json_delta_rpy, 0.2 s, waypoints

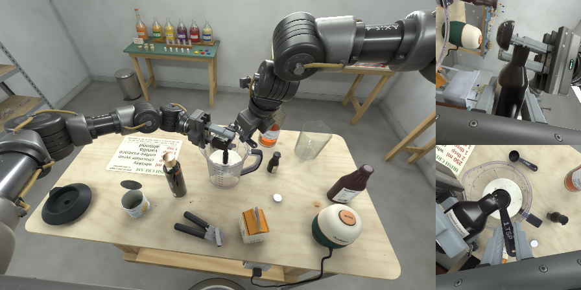R 528 -44 287, 17 18 -97, 71 -70 0, 17. L 492 5 300, -40 -92 0, 2 0 100, 34. Base. Head 5 49. Camera 128 7 693, 66 6 -75, 9 -100 0

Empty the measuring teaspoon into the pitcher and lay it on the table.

{"right": {"position": {"x": 0.1, "y": 0.3, "z": -0.1}, "grip": 0.12}, "left": {"position": {"x": -0.3, "y": 0.7, "z": -7.2}, "rotation": {"roll": -3.3, "pitch": -7.9, "yaw": 0.2}, "grip": 0.24}}
